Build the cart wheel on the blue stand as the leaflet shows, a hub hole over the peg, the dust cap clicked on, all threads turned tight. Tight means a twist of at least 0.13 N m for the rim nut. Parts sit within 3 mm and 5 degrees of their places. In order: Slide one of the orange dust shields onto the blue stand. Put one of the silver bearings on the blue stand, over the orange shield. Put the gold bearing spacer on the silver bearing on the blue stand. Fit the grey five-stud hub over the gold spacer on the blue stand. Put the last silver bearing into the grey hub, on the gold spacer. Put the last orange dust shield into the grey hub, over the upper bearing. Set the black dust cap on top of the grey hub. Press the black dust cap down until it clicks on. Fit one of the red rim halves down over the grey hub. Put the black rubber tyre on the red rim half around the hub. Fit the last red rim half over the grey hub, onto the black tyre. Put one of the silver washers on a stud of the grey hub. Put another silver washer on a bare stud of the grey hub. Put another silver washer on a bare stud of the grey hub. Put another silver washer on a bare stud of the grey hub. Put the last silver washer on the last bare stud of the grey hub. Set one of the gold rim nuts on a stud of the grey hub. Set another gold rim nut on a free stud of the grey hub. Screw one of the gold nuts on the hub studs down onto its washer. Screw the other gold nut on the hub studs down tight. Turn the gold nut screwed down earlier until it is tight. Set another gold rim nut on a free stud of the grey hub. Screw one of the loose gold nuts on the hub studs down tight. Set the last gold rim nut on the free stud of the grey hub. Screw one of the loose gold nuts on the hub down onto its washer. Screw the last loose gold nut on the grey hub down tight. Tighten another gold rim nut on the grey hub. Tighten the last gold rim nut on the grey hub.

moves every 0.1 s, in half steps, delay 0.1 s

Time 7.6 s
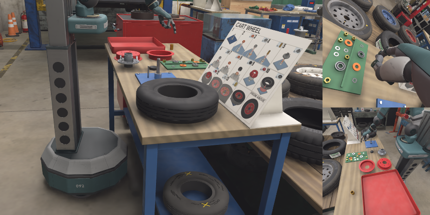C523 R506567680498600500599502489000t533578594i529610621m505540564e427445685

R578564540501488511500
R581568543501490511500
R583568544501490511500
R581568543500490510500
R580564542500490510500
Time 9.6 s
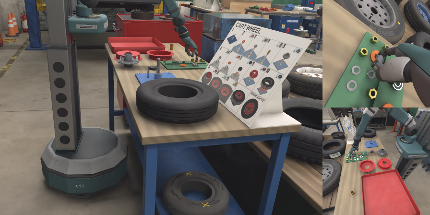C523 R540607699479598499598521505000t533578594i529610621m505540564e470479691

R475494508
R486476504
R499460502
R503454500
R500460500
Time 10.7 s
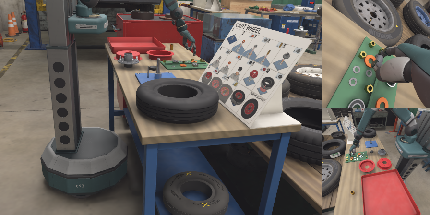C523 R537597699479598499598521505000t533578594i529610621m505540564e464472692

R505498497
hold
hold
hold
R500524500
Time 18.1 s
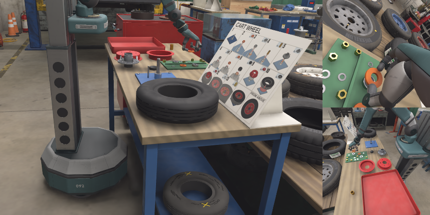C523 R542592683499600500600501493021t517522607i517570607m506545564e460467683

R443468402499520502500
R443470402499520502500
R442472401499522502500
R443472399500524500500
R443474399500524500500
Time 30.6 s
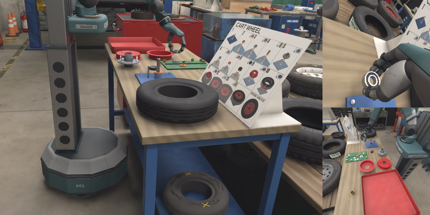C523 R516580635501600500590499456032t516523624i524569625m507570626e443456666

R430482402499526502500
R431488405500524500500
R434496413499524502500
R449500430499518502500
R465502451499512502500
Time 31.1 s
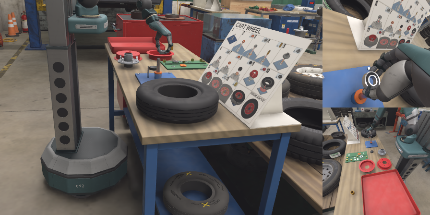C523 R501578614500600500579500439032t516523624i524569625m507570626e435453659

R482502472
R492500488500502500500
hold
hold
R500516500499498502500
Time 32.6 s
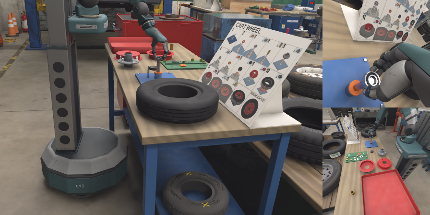C523 R498584610499600499578500438032t516523624i524569625m507570626e438457655

R499542502
R500558500
R499558502
R499548502
R499534502
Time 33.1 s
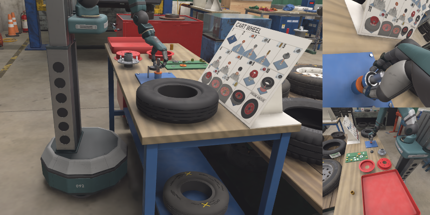C523 R498597610499600499578500438032t515523624i524569625m507570626e444464650

R499518502
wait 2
Rt500509498i500495499m499494498
Rt500503500i500498500m500498500
Rt500499500i500501500m500501500
R500500500t500497500i500503500m500503500
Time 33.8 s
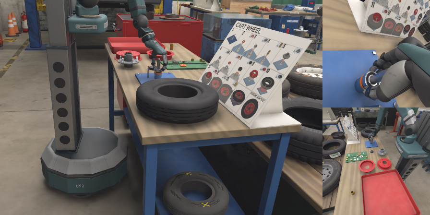C523 R498599610499600499578500438033t515522624i524570626m506571626e445466649

Rt500495500i500505500m500505500
Rt500494500i500507500m500506499
Rt500497500i500505500m500504499
hold
R500496500m500499500
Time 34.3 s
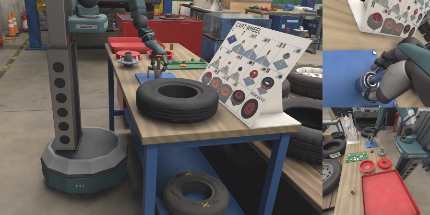C523 R498599610499600499578500438046t515517624i524577626m507578625e445466649

R500480500m500499500
R500458500
R500428500
R500410500
R499420502
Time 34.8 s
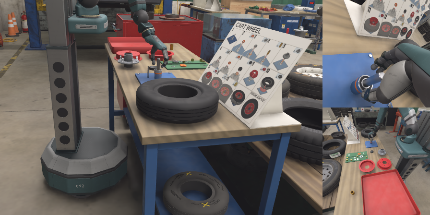C523 R498588610499600499578500438045t515517624i524577626m506577625e438458654

R499444502
R500472500
R501490498
hold
hold
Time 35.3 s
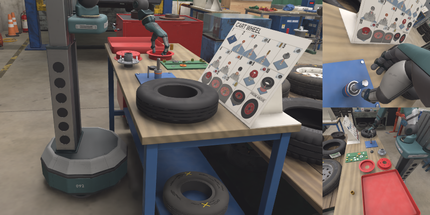C523 R498578610499600499578500438045t515517624i524577626m506577625e434454658

R503502528500494500500i500499500
R508504560500488500500
R512506590500482500500
R514510607500478500500
R515512618500476500500
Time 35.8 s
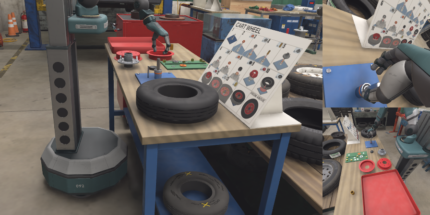C523 R500580626499600499585500447045t515517624i524576626m506577625e435452664

R515510624500474500500
R515510624502472501500
R515510624502472501500
R515512624503472500500
R517510625501470498500
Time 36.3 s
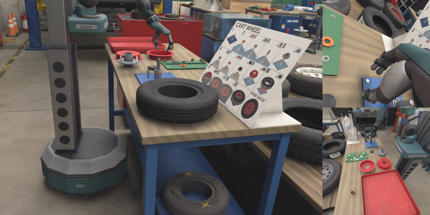C523 R503582656499600499595500470045t515517624i524576626m506577625e438451674

R516510626501468498500
R517510625500468500500
R516512626502470501500
R516512626502470501500
R516510626501470498500
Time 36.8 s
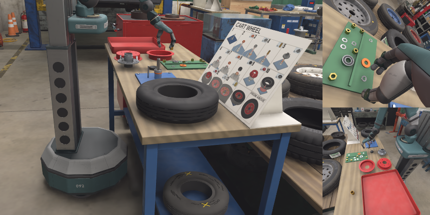C523 R507585686499600499600501497045t515517624i524576626m506577625e442452686

R516510626501470498500
R513512627502470501500
R513510627502470501500
R513510627501472498500
R513510627501474498500
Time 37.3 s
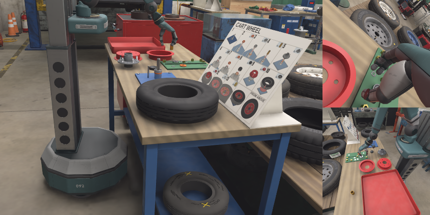C523 R511588716500600499597500523045t515517624i524576626m506577625e446456699

R514510625503474500500
R514510625502476501500
R513510627503476500500
R511510625501478498500
R513510624501478498500
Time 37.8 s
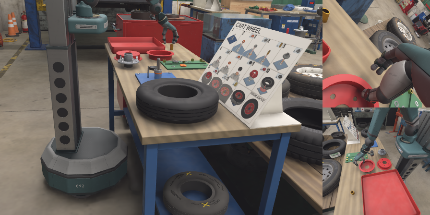C523 R515590747500600499590500543045t515517624i524576626m506577625e450462712

R513510624500480500500
R513510624502480501500
R511510623503482500500
R511510620501484498500
R511510620501484498500
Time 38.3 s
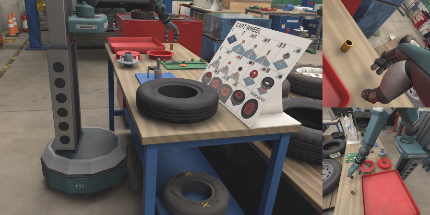C523 R518593774500600499583500556045t515517624i524576626m506577625e452469724

R512510618501486498500
R510510608501488498500
R507506583500490500500
R504504558500494500500
R503502531
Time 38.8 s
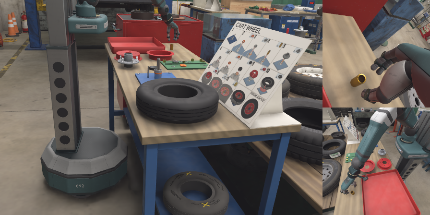C523 R521595800500600499575501566045t515517624i524576626m506577625e453481736

hold
R499500502501500498500
hold
hold
R499524494
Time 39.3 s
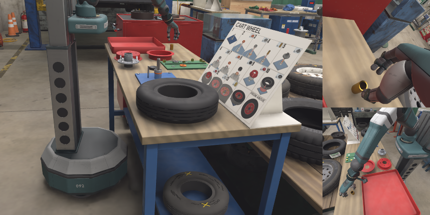C523 R521595803500600500575500566045t515517624i524576626m506577625e453484737

R498548493
R498556493
R500542497
R498522499
R500508500
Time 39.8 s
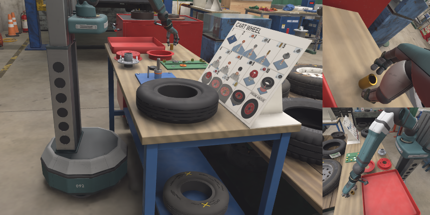C523 R521605802500600500575500566045t515517624i524576626m506577625e456489739

hold
hold
Rt500505500i500494500m500495500
hold
Ri500494500m500495500
Rt500504500i500494500m500495500
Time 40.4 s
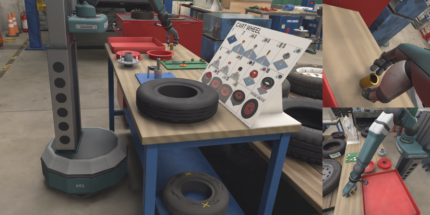C523 R521606802500600500575500566036t515521624i524571626m506573625e456490739

Rt500504500i500494500m500495500
Rt500504500i500494500m500495500
Rt500504500i500493500m500495500
Rt500504500i500493500m500495500
Rt500504500i500493499m500495500
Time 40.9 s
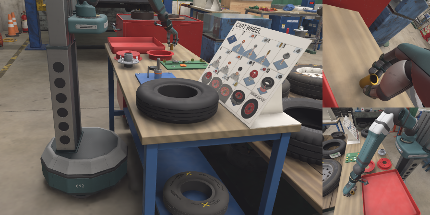C523 R521606802500600500575500566025t515525624i524563626m506566625e456490739

Rt500505500i499493499m500495500
Rt500499500i499499499m500495500
Rm500495500
Rt501505499i499497499m500499499
Rt501512498i499494499m500499499
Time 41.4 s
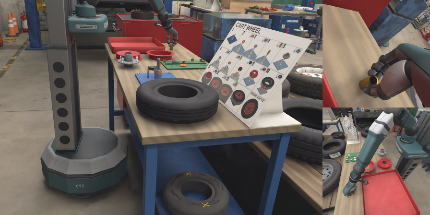C523 R521606802500600500575500566019t515525625i524559625m506560626e456490739

Rt501514497m500499498
Ri499494498m500497498
Rt501511497m500496498
Ri499493498
hold
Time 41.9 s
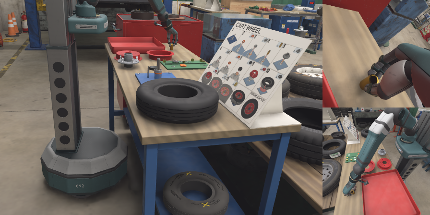C523 R521606802500600500575500566016t514529624i524559626m507561625e456490739

R500496500
R500478500
R500458500
R498436499
R499430494
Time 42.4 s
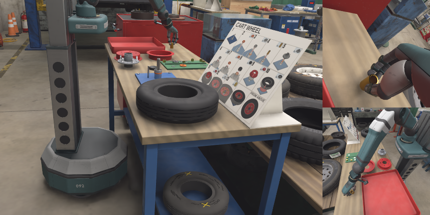C523 R521600802500600500575500566016t514529624i524559626m507561625e454485738

R498436477500502500500t502512497i498492497m499495498
R494452454499506502500t502513497i498491497m499494498
R492462424500510500500t502514496
R490468399500512500500
R487474383500516500500
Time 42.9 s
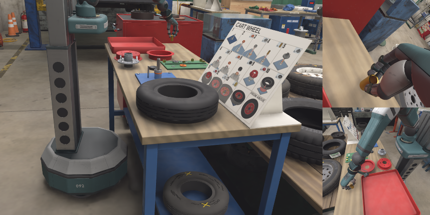C523 R520587790500600500578499562016t514529624i524558626m506560625e450471729

R486478381499516502500
R489480380499518502500
R489482380499518502500
R489482377499520502500
R489484377499520502500
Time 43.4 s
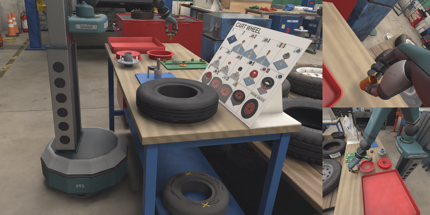C523 R516581761500600501587500550016t514529624i524559626m506560625e445459714

R489484377500522500500
R489486377500522500500
R489486377499524502500
R490486376499524502500
R490488376497526500500
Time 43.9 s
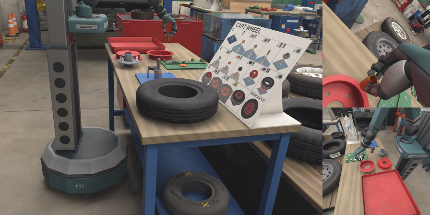C523 R512577731500600501595500531016t514529624i524559626m506560625e439451701

R489488375498526499500
R489488375500528500500
R490490373499530502500
R488492372499530502500
R488490372499530502500
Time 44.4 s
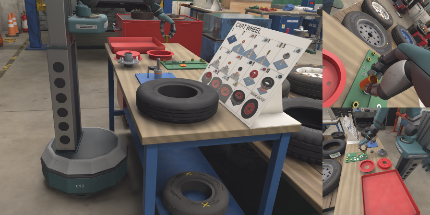C523 R509574701500600501600500507016t514529624i524559626m506560625e433447690

R487492373500532500500
R488492372498532499500
R487494371497532500500
R487494371499532502500
R487494371499532502500
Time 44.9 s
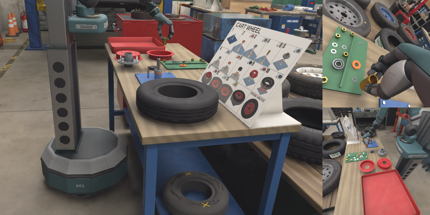C523 R505573670500600501598500480016t514529624i524559626m506560625e429446681

R487494371497530500500
R487496371498530499500
R486496372498530499500
R484498371499528502500
R486500372499528502500
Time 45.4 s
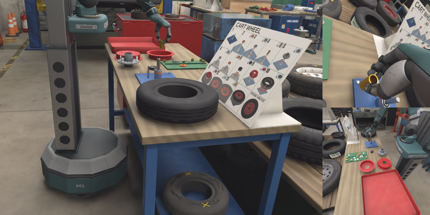C523 R502571640501600500589500454016t514529624i524559626m506560625e429447671

R486502375500526500500
R487502383498524499500
R488502407498518499500
R492502434497512500500
R493502464
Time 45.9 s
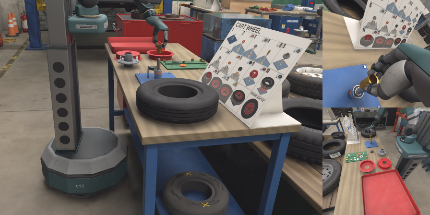C523 R498572614500600501578500438016t514529624i524559626m506560625e430450661

R497500485
hold
hold
R500506497501506496500
R500514497501510493500
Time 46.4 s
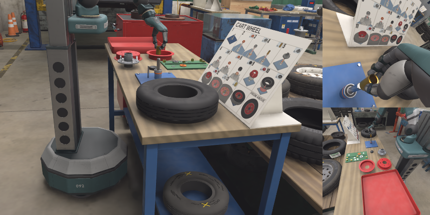C523 R498572610500600500577499437016t514529624i524559626m506560625e431451660

R498520499502508494500
R498520499501506496500t503514497i498490497
R498516499
R500514500
R500512500
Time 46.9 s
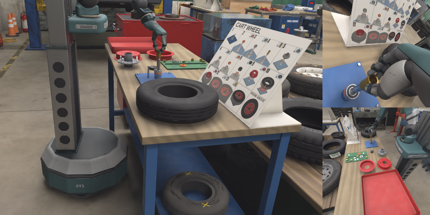C523 R498577610505600501574497432016t515528625i524558626m506560625e433453658

R500510500
R500508500
hold
hold
hold
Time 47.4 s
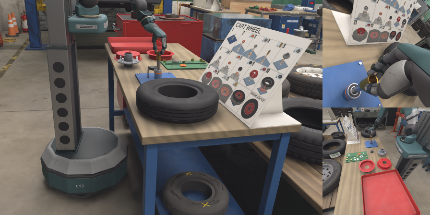C523 R498579610505600501574497432016t515528625i524558626m506560625e434454657

R500516500
R500534500
R500544500
R499544502
R499538502
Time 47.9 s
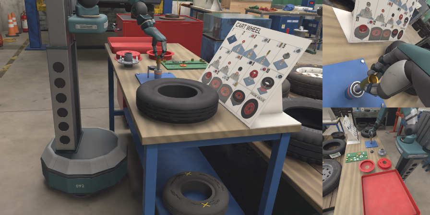C523 R498584610505600501574497432016t515529625i524558626m506560625e437457655

R499528502
R499514502
R499504502
hold
hold
